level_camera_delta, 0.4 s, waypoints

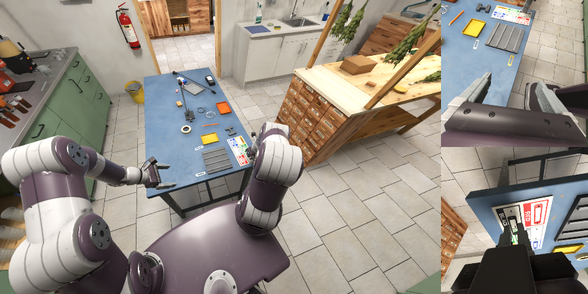R 192 803 537, -12 94 32, -94 0 -35, 16. L -248 662 319, 58 73 36, 45 8 -89, 94. Camera 845, 0 80 60, 100 0 0

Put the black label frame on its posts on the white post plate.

R500504499500500500496 L500500500500500500500
